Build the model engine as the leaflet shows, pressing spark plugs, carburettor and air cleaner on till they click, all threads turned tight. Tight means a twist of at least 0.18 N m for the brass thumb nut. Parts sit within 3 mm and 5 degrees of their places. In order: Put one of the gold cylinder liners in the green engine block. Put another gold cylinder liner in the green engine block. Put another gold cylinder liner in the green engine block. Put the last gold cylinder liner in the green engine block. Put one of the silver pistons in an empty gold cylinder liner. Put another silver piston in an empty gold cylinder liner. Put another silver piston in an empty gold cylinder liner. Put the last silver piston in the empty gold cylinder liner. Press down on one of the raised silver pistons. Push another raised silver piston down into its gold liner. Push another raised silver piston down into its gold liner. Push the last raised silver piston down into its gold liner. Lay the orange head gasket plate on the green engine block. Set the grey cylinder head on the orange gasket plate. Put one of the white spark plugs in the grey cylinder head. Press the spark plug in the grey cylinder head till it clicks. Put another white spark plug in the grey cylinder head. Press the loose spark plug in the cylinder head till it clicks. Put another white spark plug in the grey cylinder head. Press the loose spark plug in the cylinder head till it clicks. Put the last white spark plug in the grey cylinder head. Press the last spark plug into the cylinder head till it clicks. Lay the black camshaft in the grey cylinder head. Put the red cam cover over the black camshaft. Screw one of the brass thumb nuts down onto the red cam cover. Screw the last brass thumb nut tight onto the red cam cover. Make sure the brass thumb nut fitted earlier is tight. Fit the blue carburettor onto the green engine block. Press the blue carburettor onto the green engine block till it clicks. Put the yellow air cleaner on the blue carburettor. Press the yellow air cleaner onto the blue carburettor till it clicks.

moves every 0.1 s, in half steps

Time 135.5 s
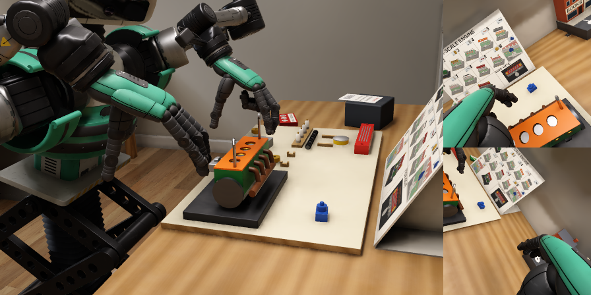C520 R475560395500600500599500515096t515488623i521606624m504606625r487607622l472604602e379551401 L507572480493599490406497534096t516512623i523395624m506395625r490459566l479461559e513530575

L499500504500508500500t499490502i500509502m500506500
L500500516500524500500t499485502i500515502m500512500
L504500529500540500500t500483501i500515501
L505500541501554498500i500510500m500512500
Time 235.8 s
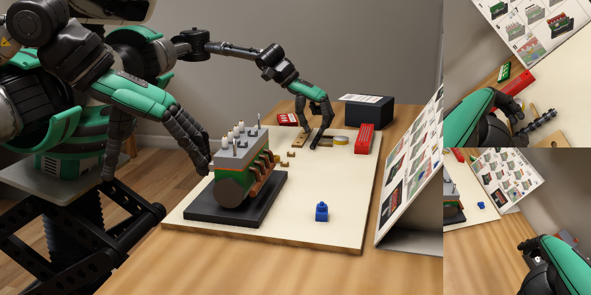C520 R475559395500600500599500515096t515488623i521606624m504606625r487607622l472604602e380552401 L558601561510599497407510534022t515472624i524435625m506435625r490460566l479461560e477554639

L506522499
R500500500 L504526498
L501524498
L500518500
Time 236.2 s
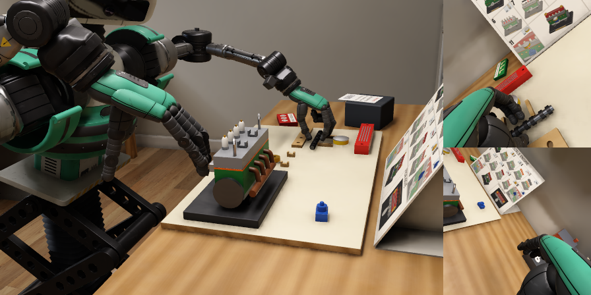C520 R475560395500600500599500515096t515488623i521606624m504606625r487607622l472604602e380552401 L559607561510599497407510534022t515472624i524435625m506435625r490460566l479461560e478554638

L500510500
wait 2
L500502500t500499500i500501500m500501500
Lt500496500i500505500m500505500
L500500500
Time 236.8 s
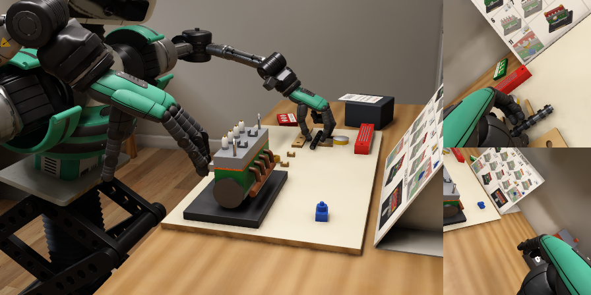C520 R475560395500600500599500515096t515488623i521606624m504606625r487607622l472604602e380552401 L559607561510599497407510534020t515471624i524436625m506436625r490460566l479461560e478554638

Lt500495500i500505500m500505500
Lt500496500i500505500m500505500
Lt500496500i500505500m500505500
Lt500496500i500505500m500505500
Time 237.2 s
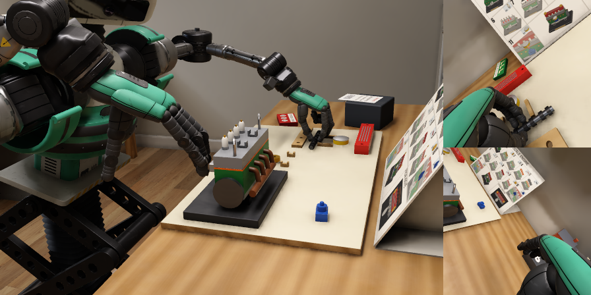C520 R475560395500600500599500515096t515488623i521606624m504606625r487607622l472604602e380552401 L559607561510599497407510534010t515467624i524442626m506442626r490460566l479461560e478554638

Lt500499500i499501500m500501500
L500488500t501494498i499502499m500502498r500500499l500500499
L497474497t501489496i499504498m499504497r500500497l500500497
L490452481t501488496i499505498m499505497l501500497
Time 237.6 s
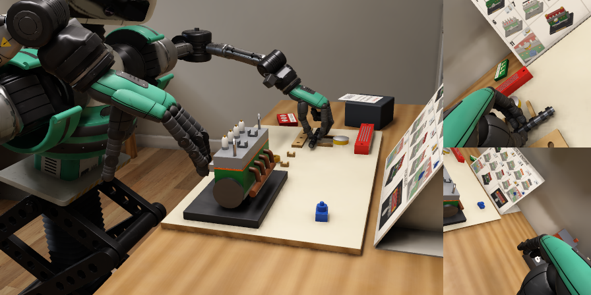C520 R475560395500600500599500515096t515488623i521606624m504606625r487607622l472604602e380552401 L558604561510599496407510534008t515466624i524443626m507443625r490460565l479461559e478554638

L478436464500500503500t501488497i499506498m499506498r500500497
L465438442t501489497r500500497l501499498
L455448426500500503500l500500498
L453454419502500504500r500500497l500500498e550472469
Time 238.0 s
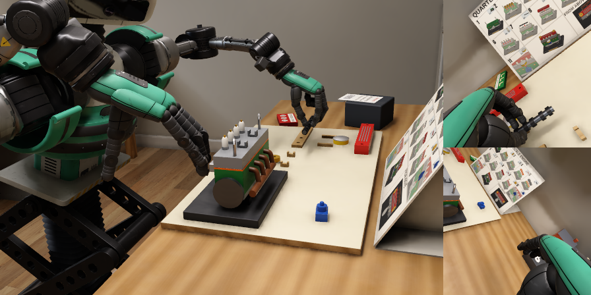C520 R475560395500600500599500515096t515488623i521606624m504606625r487607622l472604602e380552401 L551592549508600496407509534007t515465624i524443625m506443625r490460561l479460555e484551634

L451456418r500500497l500500498e553466458
L451454418503500503500e553464455
L450456419r500499497l500499498e553462445
L453454419500500503500e551460439
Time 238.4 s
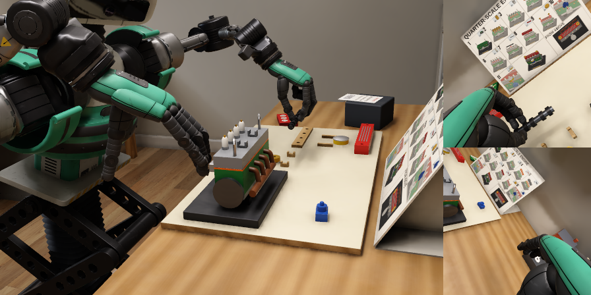C520 R475559395500600500599500515096t515488623i521606624m504606625r487607622l472604602e380552401 L540582531506600498406507534007t515465624i524443625m506444625r491460558l479460553e495543624

L453454419500500503500e546456432
L453456419502500504500r499499499l500499499
L451456418
L450454419500500503500
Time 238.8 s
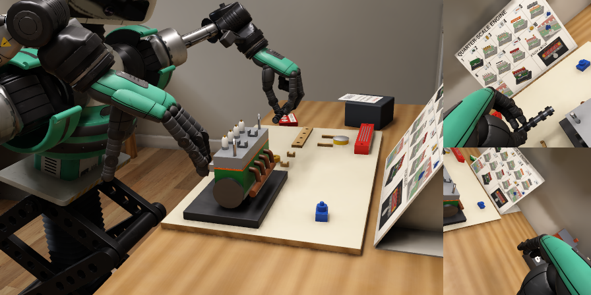C520 R475560395500600500599500515096t515488623i521606624m504606625r487607622l472604602e380552401 L530572513504600499406504534007t515465624i524443625m506444625r490459557l478459552e505534608

L452454421500500503500r500498499l500499499e521450416
L453454419500500503500
L451456418500502503500
L450464417500502503500
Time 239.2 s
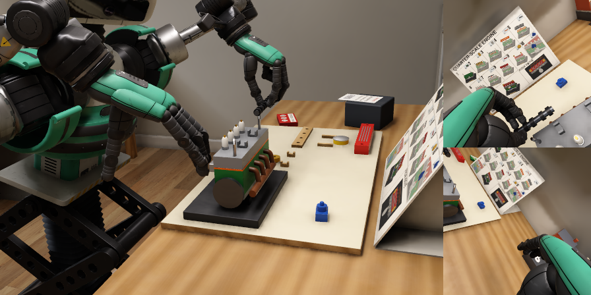C520 R475560395500600500599500515096t515488623i521606624m504606625r487607622l472604602e380552401 L518562495502600499406502535007t515465624i524443625m506444625r490457556l478458551e509524588

L453480419500500503500e497468409
L460518433500500503500
L469552453
L484556476
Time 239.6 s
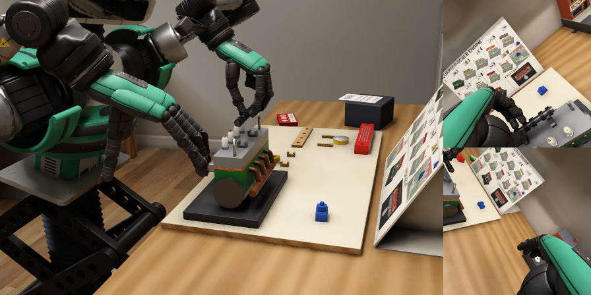C520 R475560395500600500599500515096t515488623i521606624m504606625r487607622l472604602e380552401 L509565480500600500406500535007t515465624i524443625m506444625r490457556l478458551e509521572

L495542493
L500520500
L499506502
hold
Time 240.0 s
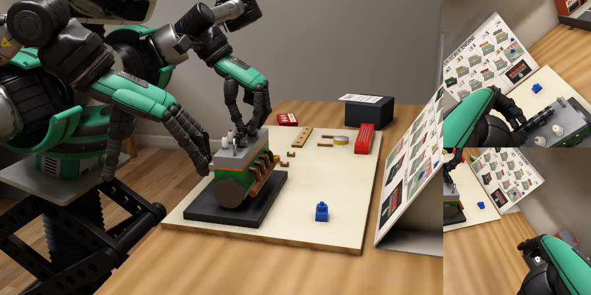C520 R475560395500600500599500515096t515488623i521606624m504606625r487607622l472604602e380552401 L509571479500600500406500535007t515465624i524443625m506444625r490457556l478458551e510523570

hold
L504502498
L507506498
hold
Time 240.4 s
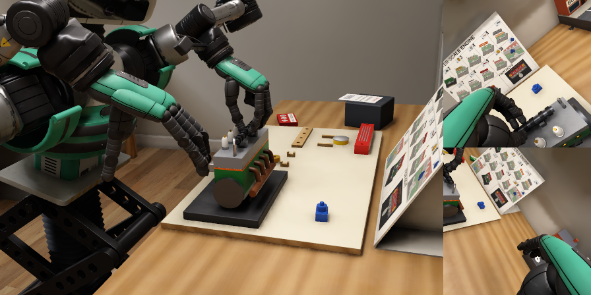C520 R475560395500600500599500515096t515488623i521606624m504606625r487607622l472604602e380552401 L510572479500600500406500535007t515465624i524443625m506444625r490457556l478458551e510524570

hold
Lt500489496
hold
hold
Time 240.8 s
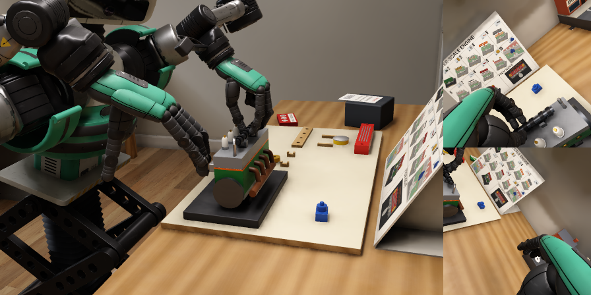C520 R475560395500600500599500515096t515488623i521606624m504606625r487607622l472604602e380552401 L510572479500600500406500535007t514465624i524443625m506443625r490457556l478458551e510524570

L500500500
hold
L500504500
L500506500
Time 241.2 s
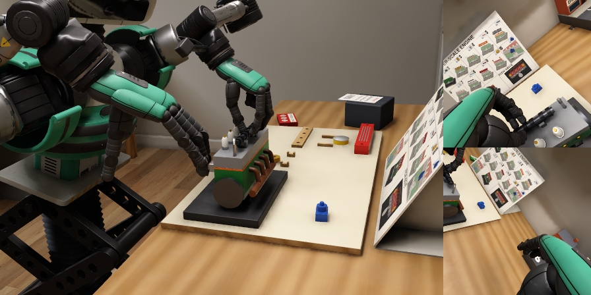C520 R475560395500600500599500515096t515488623i521606624m504606625r487607622l472604602e380552401 L510573479500600500406500535007t514465624i524444625m506443625r490457556l478458551e510524570

L500508500
L500508500
L499508502
L499506502
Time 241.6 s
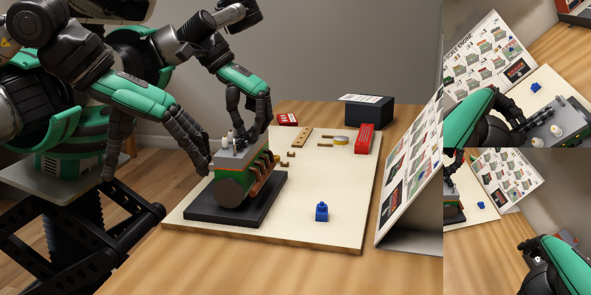C520 R475560395500600500599500515096t515488623i521606624m504606625r487607622l472604602e380552401 L510575479500600500406500535007t514465624i524443625m506443625r490457556l478458551e511525570

L500502500
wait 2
Lt500495499i500503499m500503499
Lt501500500i500500501m500501500
Lt500501500i500499500m500499500
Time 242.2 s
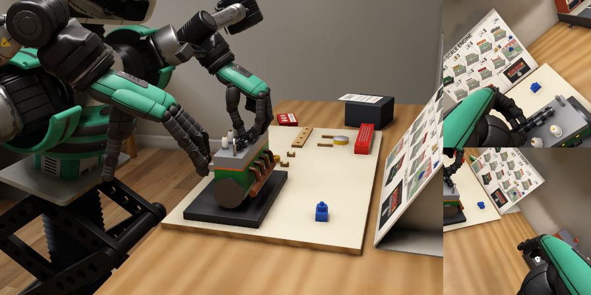C520 R475560395500600500599500515096t515488623i521606624m504606625r487607622l472604602e380552401 L510575479500600500406500535008t514466624i524443626m506443626r490457556l478458551e511525570

Lt500501500i500498500m500498500
Lt500502499i500497499m500497499
L500496500t500502500i500497500m500497500
L502474501t500508500i500491500m500490500r500502504l501502502
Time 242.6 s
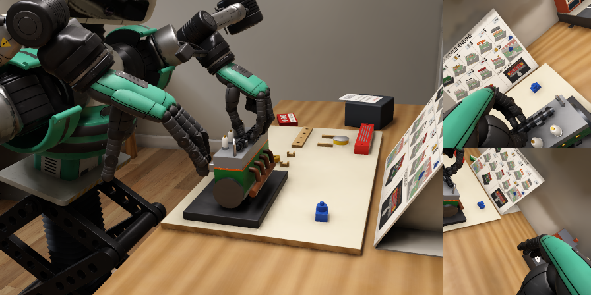C520 R475560395500600500599500515096t515488623i521606624m504606625r487607622l472604602e380552401 L510575479500600500406500535013t514468624i524440625m506440625r490457556l478458551e511525570

L505446504t500513500i500486500m500486500r500501503l500501503e489476507
L519430518t501513500i500486500m500486500r500502507l501502506e488474524
L537432536l500501503e493486543
L556464555r500500504e500506560
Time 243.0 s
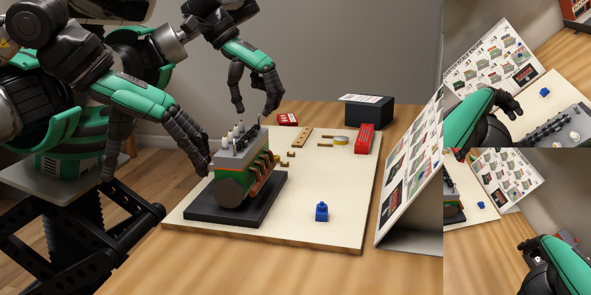C520 R475560395500600500599500515096t515488623i521606624m504606625r487607622l472604602e380552401 L514562483500600500406500535040t515481624i524426625m506426625r490459562l479460556e509521576

L567502566t500501500r500500502l501501503e504524573
L570528569r500500502l501501503e503532575
L570536569
L569536568r500500502l500500502
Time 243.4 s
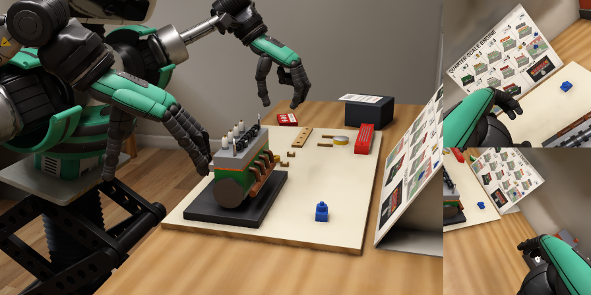C520 R475559395500600500599500515096t515488623i521606624m504606625r487607622l472604602e380552401 L527564495500600500406500535043t515482624i524425626m506424625r490459565l479461558e509527592

L567540569r500501501
L569538568
L569538568e483532558
L569538568e481526551
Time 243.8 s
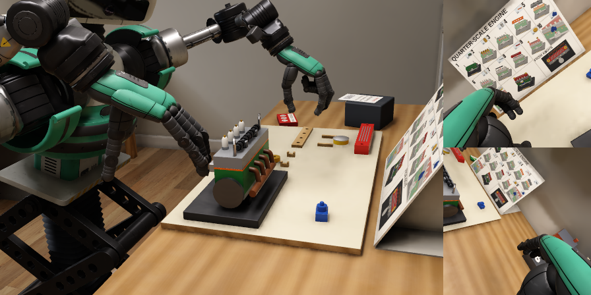C520 R475560395500600500599500515096t515488623i521606624m504606625r487607622l472604602e380552401 L545574512500600500406500535043t515482624i524425626m506424625r490460566l479461560e507536605

L569536568e481528544
L569536568500500500500e482528540
L569538568e483522533
L569540568
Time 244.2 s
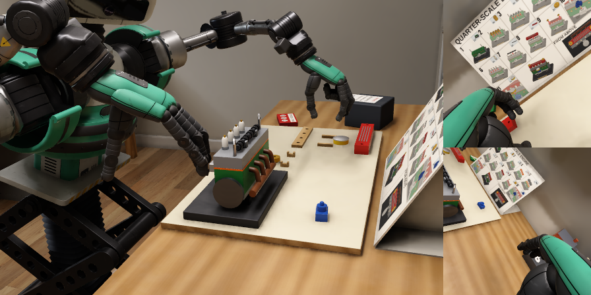C520 R475560395500600500599500515096t515488623i521606624m504606625r487607622l472604602e380552401 L560582527499600500406499535043t515482624i524425626m506424625r490460566l479461560e503542614

L570536566
L569538568
L570538569
L570536569
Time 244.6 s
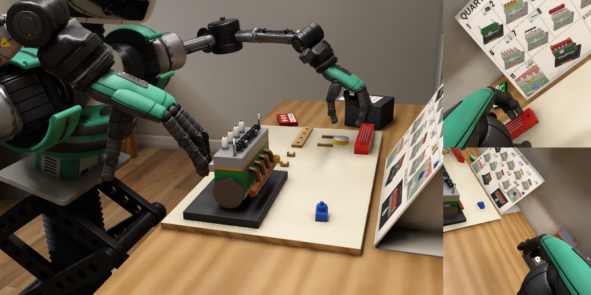C520 R475560395500600500599500515096t515488623i521606624m504606625r487607622l472604602e380552401 L575591542499600500406499535043t515482624i524425626m506424625r490460566l479461560e501546618

L567534566
L558530556
L545524543
L525512523e501498498
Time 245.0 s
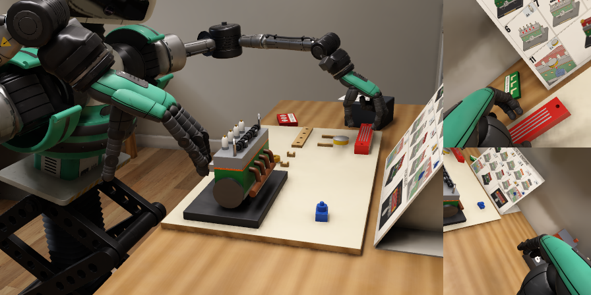C520 R475560395500600500599500515096t515488623i521606624m504606625r487607622l472604602e380552401 L588598554499600500406499535043t515482624i524425626m506424625r490460566l479461560e501549618

hold
hold
hold
L498510499
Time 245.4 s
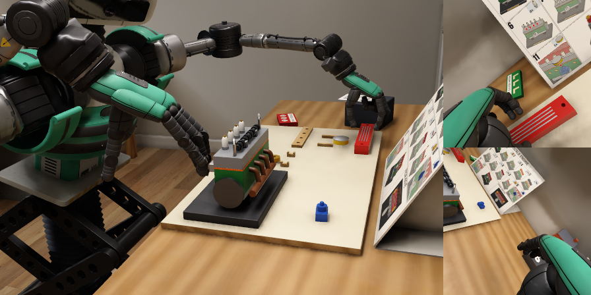C520 R475560395500600500599500515096t515488623i521606624m504606625r487607622l472604602e380552401 L589598555500600500406500535043t515482624i524425626m506424625r490460566l479461560e501549618

L498520499
L500524497500498500500
L501524498
L498522499
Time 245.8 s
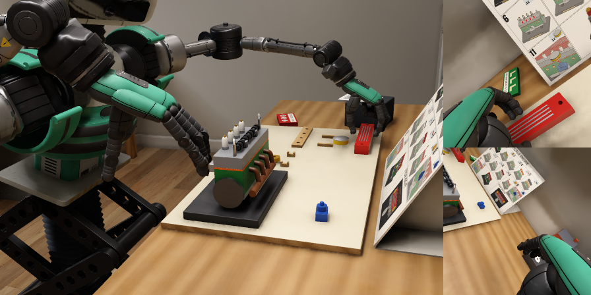C520 R475560395500600500599500515096t515488623i521606624m504606625r487607622l472604602e380552401 L589603555500600500406500534043t515482624i524425626m506424625r490460566l479461560e501550618

L499516502
hold
L500502500
hold
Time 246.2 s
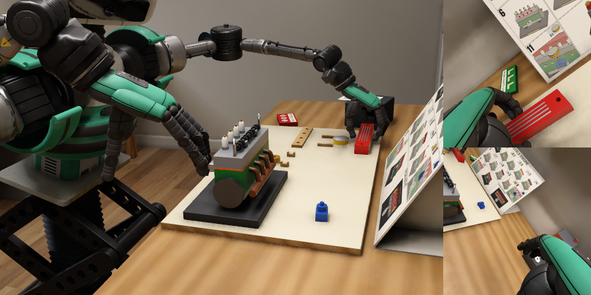C520 R475560395500600500599500515096t515488623i521606624m504606625r487607622l472604602e380552401 L589605555500600500406500534043t515482624i524425626m506424625r490460566l479461560e501551618

hold
Lt500498500i500503500m500503500
Lt500495500i500505500m500505500
Li500505500m500505500
Lt500496500i500505500m500505500
